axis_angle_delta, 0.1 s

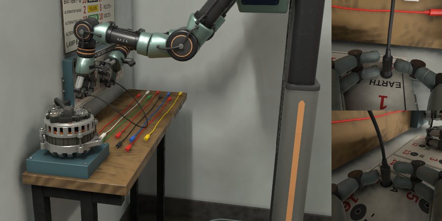R 616 6 135, 18 77 -61, 0 62 79, 18, tips 0 -18 129, 12 17 130, -12 17 131. L 614 207 130, 14 -9 -99, 0 100 -9, 18, tips 0 18 129, 12 -17 130, -12 -17 131. Base. Camera 60 1459 501, 20 -93 -30, -98 -21 1

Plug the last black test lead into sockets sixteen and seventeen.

right position: -1.2 -0.7 0.6; rotation: -0.13 0.89 -0.44 0.1; gripper: 1.8; thumb: 0.0 0.0 0.0; index: 0.0 0.0 0.0; middle: 0.0 0.0 0.0
left position: -0.9 0.2 0.9; gripper: 1.8; thumb: 0.0 0.0 0.0; index: 0.0 0.0 0.0; middle: 0.0 0.0 0.0
